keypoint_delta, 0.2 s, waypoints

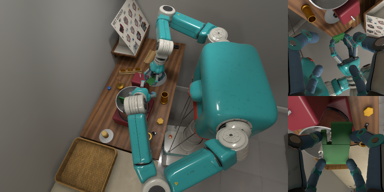R 13 714 550, -27 95 -15, 14 -11 -98, 58, tips 0 -36 123, 37 0 123, 0 35 123, -35 0 123. L -36 631 405, 9 71 70, -99 1 13, 73, tips 0 43 123, 43 0 123, 0 -43 123, -43 0 123. Base. Camera 1885, -5 85 52, 100 5 0

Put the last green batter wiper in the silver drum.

R479494483497496432528485474t500513496i482499495m501484495r516499496 L500500500505500500496500501t500501500i500500500m500500500r499500500 B500500500
